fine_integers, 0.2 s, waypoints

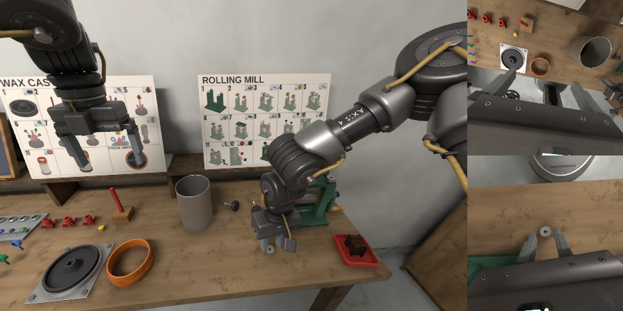R 412 -139 39, 0 0 -100, -18 98 0, 34. L 486 227 293, 0 0 -100, 0 -100 0, 110. Base. Camera 139 -8 498, 85 -8 -52, -10 -100 0
41189,-13918,3936,2826,-31266,-8,3435,48569,22714,29270,31411,3,-1,11000,0,0,0

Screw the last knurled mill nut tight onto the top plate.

41219,-13853,1581,2833,-31275,-21,3435,48618,22658,29276,31412,9,-6,11000,-14,4,8
